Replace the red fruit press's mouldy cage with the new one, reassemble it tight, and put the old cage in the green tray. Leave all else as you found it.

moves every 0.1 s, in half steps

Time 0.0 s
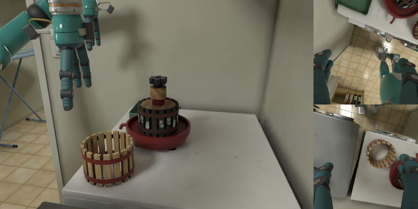C520 R459536368501600500490500600126t500425646i512574647m488574647e440493297 L443524470500600500510500401126t500575645i512426647m488426647e384500501

hold
B502497496
B505491485
B510482471
B513475459
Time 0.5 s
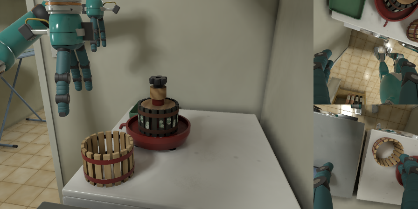C520 R461536357501600500496500600126t500425646i512574647m488574647e439493290 L451524460500600500505500400126t500575645i512426647m488426647e392500496

B515471453
B515471453
B514475459
B510482470
B505491484
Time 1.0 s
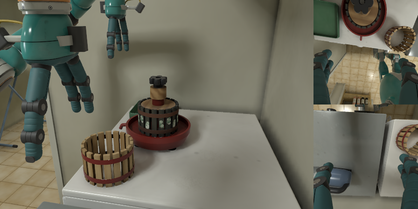C520 R467536327500600500511499599126t500425646i512574647m488574647e433493263 L471524430500600501490501401126t500575645i512426647m488426647e419500474

hold
hold
hold
hold
hold
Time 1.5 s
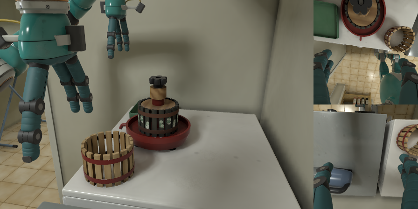C520 R466536327501600500511500599126t500425646i512574647m488574647e433493263 L471524431500600500490500401126t500575645i512426647m488426647e420500474

hold
hold
L504502502500484500500t500495500i500505500m500505500
L508502500500468500500t500488500i500512500m500512500
L516504502500462500500t500488500i500512500m500512500
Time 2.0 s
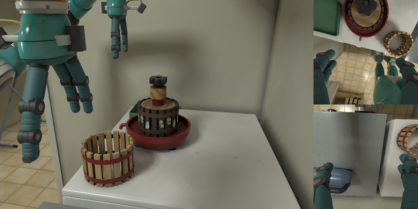C520 R466536327501600500511500599126t500425646i512574647m488574647e433493262 L472524431500600500505500400115t500567646i512435647m488435647e420500473

L524506503500462500500t500490500i500511500m500511500
L534510503500462500500t500493500i500511500m500511500
L542512503500462500500t500495500i500511500m500511500
L550514505500462500500t500495500i500511500m500511500
L554516507500462500500t500494500i500509500m500509500
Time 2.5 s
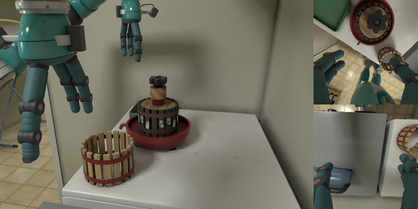C520 R466536327501600500511500599126t500425646i512574647m488574647e433493262 L483527432499600500540500408088t500556646i512451647m488451647e425499470

L556516507500462498500t500492500i500504500m500504500
L554516507500464498500t500491500i500503500m500503500
L550514505500464500500t500500499i500502500m500502500
L546512505500462500500t500489500i500513499m500513499
L538510503500462500500t500497500i500501500m500501500
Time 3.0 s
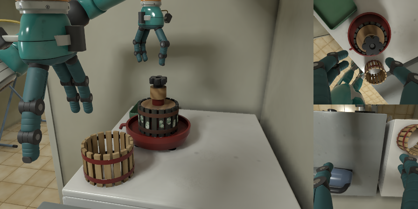C520 R466536327501600500511500599126t500425646i512574647m488574647e433493262 L497531433500600500569500428068t500545646i512461647m488461647e432499464

L532508503500462500500t500496500i500502500m500502500
L526508503502462500500t500501499i500495500m500495500
L520506504502462498500
L514504502500464498500t500501500
L508502500500466500500
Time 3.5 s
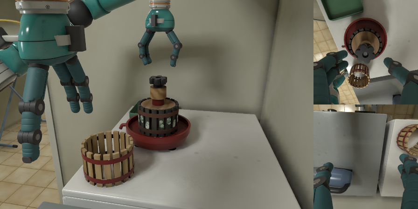C520 R466536327501600500511500599126t500425646i512574647m488574647e433493262 L502532434500600500588500453071t500545645i512457647m488457647e436498460

L504502500500478500500
L500500500
hold
hold
L494506502
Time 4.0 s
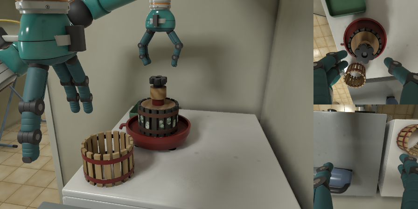C520 R466536327501600500511500599126t500425646i512574647m488574647e433493262 L503533434500600500592500462072t500545646i512456647m488456647e436498460

L488516502
L484530502
L482540502
L488542504
L496540502
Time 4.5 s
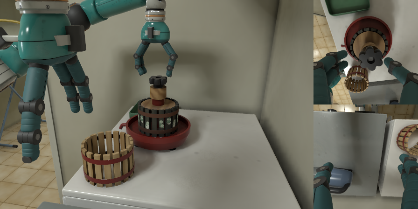C520 R466536327501600500511500599126t500425646i512574647m488574647e433493262 L499542435500600500592500462072t500545646i512456647m488456647e433502465

L500530500
L500518500
L496508506
L492502512
L490500520
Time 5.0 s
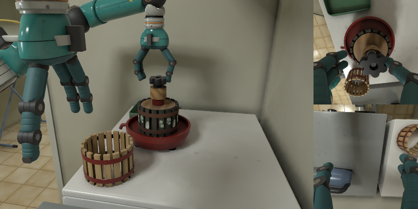C520 R466536327501600500511500599126t500425646i512574647m488574647e433493262 L498545436500600500592500462073t500547646i512456647m488456647e432504468

L491500526
L492500518t500497500
Lt500496500
L498500500t500495500
hold
L498500502t500494500
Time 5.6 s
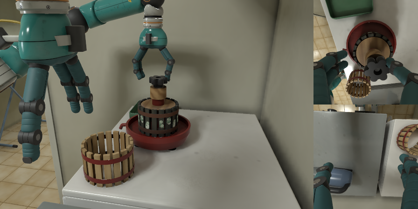C520 R466536327501600500511500599126t500425646i512574647m488574647e433493262 L497545439500600500592500462074t500548646i512456647m488456647e430505469

L492500514500506500500e490498506
L483500526500512500500t500493500e480500514
L467498529500516500500
L455498521500516500500t500493499
L448498501500516500500
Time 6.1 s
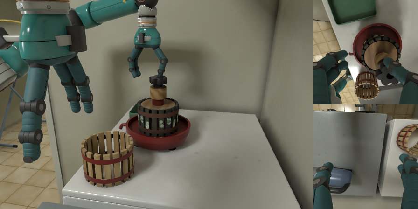C520 R466536328501600500511500599126t500425646i512574647m488574647e433493262 L492545445501600500589499454070t500543645i512456647m488456647e424506474

L451498479500516502500
L467498461500516502500t500499500
L487498450500516500500t500501501
L513498448500516500500t500503501
L535498453500516500500t500505501
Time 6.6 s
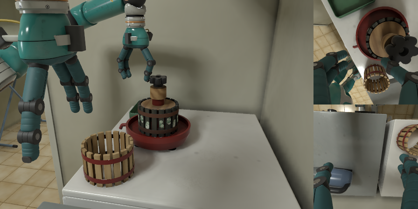C520 R466536328501600500511500599126t500425646i512574647m488574647e433493262 L485545435500600500581500441065t500539645i512456647m488456647e423506474

L553500473500516500500t500506500
L562500496500514500500t500506500e539486465
L559500523500514500500t500505500e529492473
L549500543500514500500t500503500e520498484
L527500557500514500500t500502500
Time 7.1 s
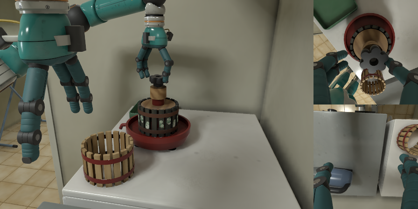C520 R466536327501600500511500599126t500425646i512574647m488574647e433493262 L499544436500600500571500430074t500547645i512456647m488456647e432503466

L504498564500514498500
L479500559500514498500t500499500
L461500545500514500500t500496500
L448498519500516500500t500495500
L442496491500518500500t500494500
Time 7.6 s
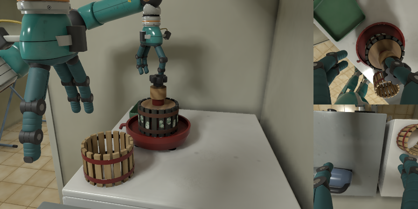C520 R466536328500600500511500599126t500425646i512574647m488574647e433493262 L494544449500600499562499421073t500546645i512456647m488456647e425506473

L451496467502518500500
L469498453502516502500
L497498444500516502500
L521498445498516500500t500502500
L543500459500514500500t500503500e537480465
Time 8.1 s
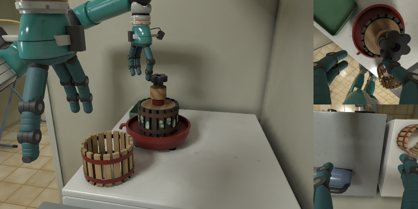C520 R466536327501600500511500599126t500425646i512574647m488574647e433493262 L489544438500600500549500413068t500542645i512456647m488456647e425506473

L557500477500514500500t500504500
L562498502500514500500
L561500527500514500500t500502500
L543500547500514500500
L523500557500514498500
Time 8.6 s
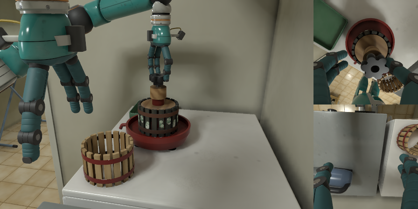C520 R466536327501600500511500599126t500425646i512574647m488574647e433493262 L504543439499600500537500407074t500548645i512456647m488456647e435504465

L497500560500514498500t500498501
L475498555500514500500t500496501
L455498535500516500500t500495500
L442498511500518500500t500495500
L446498483500518500500
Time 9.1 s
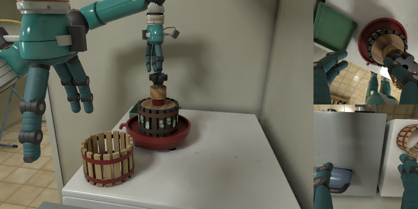C520 R466536328501600500511500599126t500425646i512574647m488574647e433493262 L497543451500600499524499403070t500543646i512456647m488456647e428506472

L459498463500516500500
L481498448500514500500e496492498
L503498444500514500500t500502500e516484482
L529498447500516500500t500503500
L549498459500516500500t500504500
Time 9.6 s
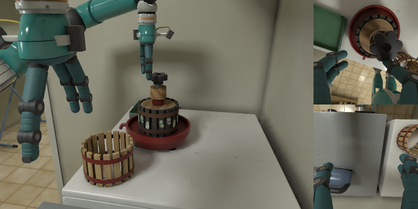C520 R466536327501600500511500599126t500425646i512574647m488574647e433493262 L494543438500600500509500400069t500543646i512456647m488456647e428505470

L562498482500514500500
L564500506500514500500t500502499
L555500531500514500500
L539500547500514500500
L515500558500514498500t500498500
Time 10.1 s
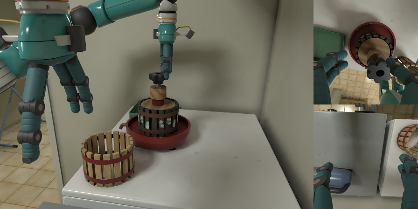C520 R466536327501600500511500599126t500425646i512574647m488574647e433493262 L509542441500600499496499400076t500549645i512456647m488456647e439504461

L491500558500514500500t500496500
L467498549502516500500t500495500
L445498529502518500500t500495500
L440498501500518500500t500499501e453500539
L449498477500516500500t500501501
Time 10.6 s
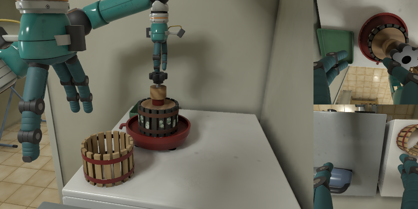C520 R466536328501600500511500599126t500425646i512574647m488574647e433493262 L501542451500600500482500402069t500542645i512456647m488456647e431506469

L467498455500516500500t500502501
L487498444500516500500t500503500
L511498446500516500500t500504500
L529500451500514500500t500504500
L537500465500514500500
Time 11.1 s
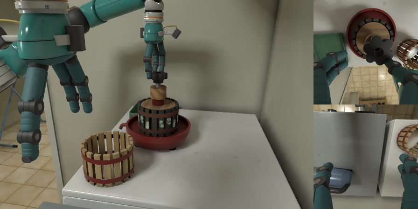C520 R466536327501600500511500599126t500425646i512574647m488574647e433493262 L499542438501600500468500405072t500545646i512456647m488456647e432504467

L533500477500512502500
L510500482498508500500
L488500480
L486498486t500499500
L494498494
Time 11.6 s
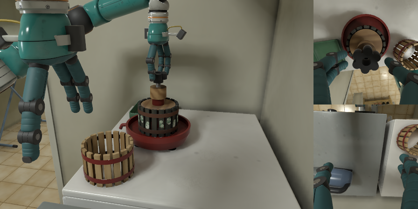C520 R466536328501600500511500599126t500425646i512574647m488574647e433493262 L501541432500600500462500408073t500546646i512456647m488456647e435504464

hold
hold
hold
hold
L500500502
hold
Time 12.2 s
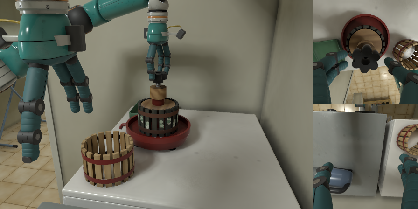C520 R466536327501600500511500599126t500425646i512574647m488574647e433493262 L501541432500600499462500408072t500546646i512456647m488456647e435504464

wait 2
Lt500492500i500508500m500508500
Lt500488500i500512500m500512500
Lt500488500i500512500m500512500
Lt500488500i500512500m500512500
Lt500488500i500512500m500512500
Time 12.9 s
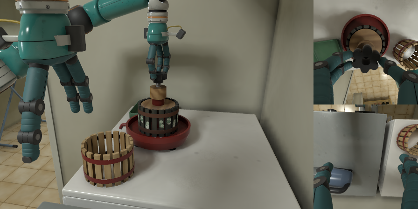C520 R466536327501600500511500599126t500425646i512574647m488574647e433493262 L501541432500600499462500408047t500532646i512468647m488468647e435504464

Lt500497499i500502499m500502499
Lt500484495i500511497m500512497
Lt500471488i500522493m500522493
Lt500466484i500528490m500528490
Lt500467485i500527491
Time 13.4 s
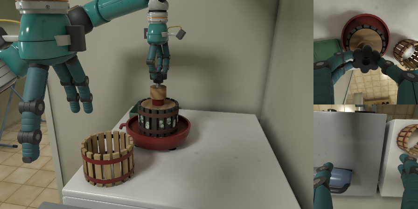C520 R466536327501600500511500599126t500425646i512574647m488574647e433493262 L501542432500600500462500408042t500529645i512470646m488469646e435504464

L500498500500478500500t500465485i500529490m500530490
L500496500500440500500t500466485e498490496
L500496500500412500500
L500496500500402500500
L502494500500400500500
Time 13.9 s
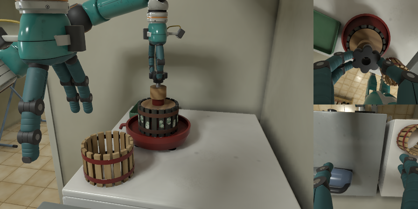C520 R466536327501600500511500599126t500425646i512574647m488574647e433493262 L501542432500600500526500404042t500529645i512471646m488470646e435502464

L502494502500400500500e498488494
L502494502500402500500
L500492502500402500500
L500492504500400500500
L500492504500400500500e496488496
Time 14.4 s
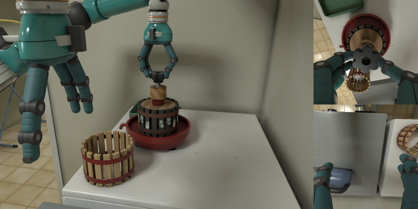C520 R466536327501600500511500599126t500425646i512574647m488574647e433493262 L501541432500600500593500462042t500529645i512471646m488470646e434501463

L500492504500400500500e496486494
L500492504500402500500e496490496
L498494504502424500500e498496498
L498498502502462500500
hold
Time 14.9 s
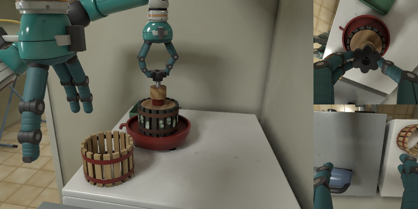C520 R466536328501600500511500599126t500425646i512574647m488574647e433493262 L501540432500600501597500524042t500529645i512471646m488470646e434499462

hold
hold
L500488500500500500500
L500476498500498500500
L500470484500490500500
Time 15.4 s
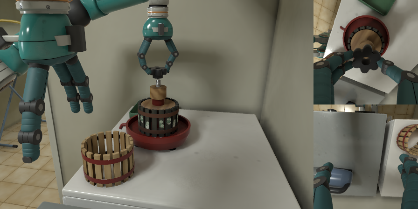C520 R466536328501600500511500599126t500425646i512574647m488574647e433493262 L501537432500600501597500525042t500529645i512471646m488470646e434498462

L499472468500480500500
L499488442500476500500
L500508422500476500500e515484470
L500530410500476500500e519486466
L500546410500476500500
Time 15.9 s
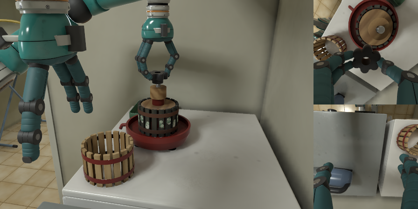C520 R466536327501600500511500599126t500425646i512574647m488574647e433493262 L501539413500600501589500546042t500529645i512471646m488470646e438494454

L500560418500476500500
L500568426498476500500
L498576434498476500500
L499582440500476500500
L499588450500476500500e523512475
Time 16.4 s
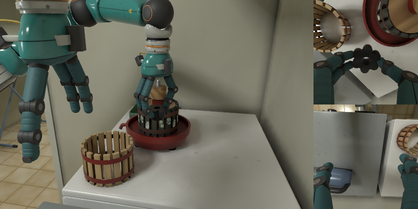C520 R466536327501600500511500599126t500425646i512574647m488574647e433493262 L500560395500600501576500565042t500529645i512471646m488470646e445497447

L499592460498476500500
L499590470498476500500
L499586478500478500500
L500576488500476498500
L500566492500478498500
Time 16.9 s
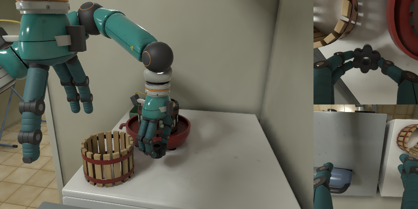C520 R466536327501600500511500599126t500425646i512574647m488574647e433493262 L500583388500600501560499580042t500529645i512471646m488470646e451502442

L500552498498482500500
L500540500498488500500
L500528500500494500500
L500516498
L500506500
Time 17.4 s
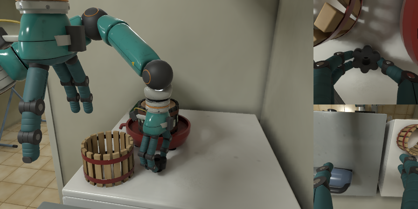C520 R466536327501600500511500599126t500425646i512574647m488574647e433493262 L500592388500600500554500584042t500529645i512471646m488470646e454506441

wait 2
L500502500t500482494i500515496m500516496
Lt500499500i500501500m500501500
Lt500501500i500499500m500499500
Lt500502500i500497500m500497500
Lt500503500i500497500m500497500
Lt500508500i500492500m500492500
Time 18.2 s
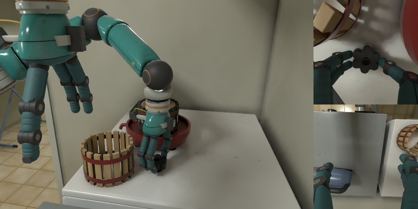C520 R466536327501600500511500599126t500425646i512574647m488574647e433493262 L500592388500600500554500584050t500533645i512467646m488466646e454506441

Lt500513500i500488500m500489500
L500500500i500490500m500491500
hold
Lt500501500i500499500m500499500
L500490500e496490498
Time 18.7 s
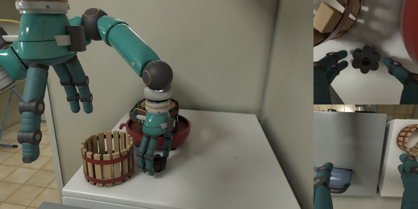C520 R466536327501600500511500599126t500425646i512574647m488574647e433493262 L500592388500600500554500584071t500545645i512456646m488456647e454507441

L500474500e492482498
L500448506500508500500
L500426518500518500500
L501414536500524500500
L499412554500528500500
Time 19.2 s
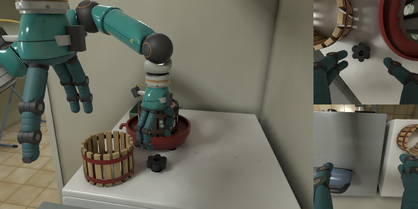C520 R466536327501600500511500599126t500425646i512574647m488574647e433493262 L500575394500600500565500576070t500544645i512457646m488457647e449501445

L500416568500530500500
L500420576500532500500
L500424580500532502500
L502428582500530500500
L502434584502530500500e469492529
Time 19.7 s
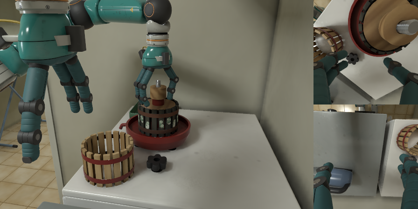C520 R466536327501600500511500599126t500425646i512574647m488574647e433493262 L501554415500600499584500554070t500544645i512457646m488457647e439499457

L500436582502530500500
L500444574502530500500
L502456562500532500500
L501470544500532502500
L501482526502530500500
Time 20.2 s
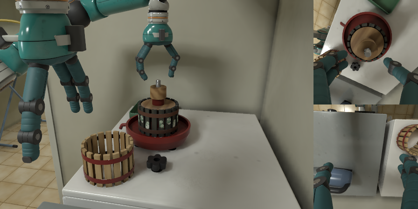C520 R466536328501600500511500599126t500425646i512574647m488574647e433493262 L501541431500600500596501528070t500544645i512457646m488457647e434499462

L500492512502520500500
L500498504
hold
hold
hold
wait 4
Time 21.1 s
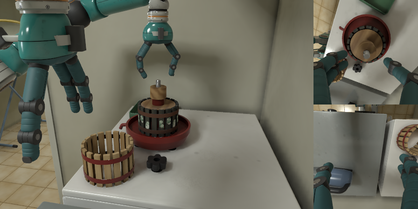C520 R466536327501600500511500599126t500425646i512574647m488574647e433493262 L501541432500600500598500522070t500544645i512457646m488457647e434499462

L502512498
L506528500
L504546502
L502554502
L500546500
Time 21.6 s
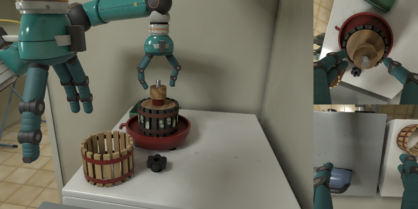C520 R466536328501600500511500599126t500425646i512574647m488574647e433493262 L502551432500600500598500522070t500544645i512457646m488457647e434502464

L500528498
L500514500
L500504500
hold
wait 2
Lt500495500i500504500m500504500
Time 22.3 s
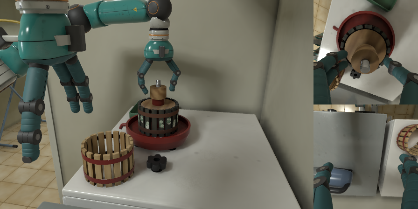C520 R466536327501600500511500599126t500425646i512574647m488574647e433493262 L502553432500600500597500522070t500544645i512457646m488457647e434503465

Lt500488500i500512500m500512500
Lt500488500i500512500m500512500
Lt500488500i500512500m500512500
Lt500489500i500512500m500512500
Lt500498500i500502500m500502500
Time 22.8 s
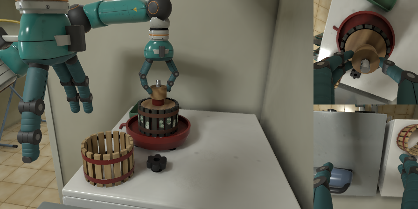C520 R466536327501600500511500599126t500425646i512574647m488574647e433493262 L502553432500600500598500522044t500531646i512470647m488470647e434503465

Lt500485495i500511497m500510497
Lt500472489i500521493m500520493
L500498500t500465484i500527490m500526490
L500488500t500467485m500526491e496490496
L500472500t500465485i500529490m500528491
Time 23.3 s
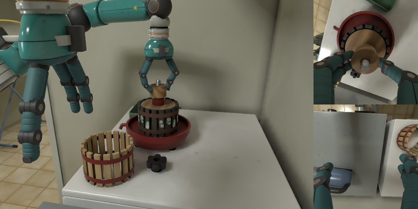C520 R466536327501600500511500599126t500425646i512574647m488574647e433493262 L502552432500600500598500522040t500528644i512470646m488471646e434502464

L500450500
L500432500t500466485
L500432498500496500500
L504442494500490500500
L518460482500478500500
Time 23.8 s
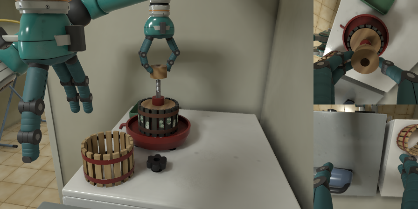C520 R466536328501600500511500599126t500425646i512574647m488574647e433493262 L502536431500600500596500528040t500528644i512470646m488471646e435497460

L533480465500468500500
L551510449500464500500
L563534438500466500500
L563554438502466500500e550510435
L557568443502464500500e543516441
